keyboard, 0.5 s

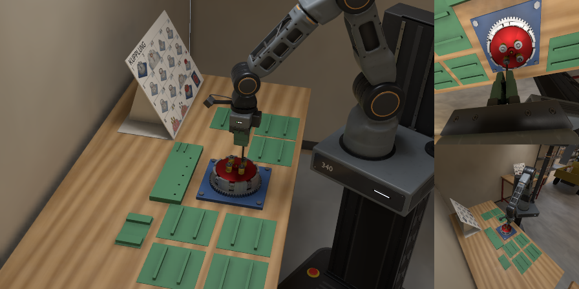R 100 919 1373, 1 100 0, 25 -1 97, 4. Base. Camera 1088, 2 56 83, 100 -4 0

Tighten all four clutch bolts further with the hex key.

> a1 f8 s2 q2 x4
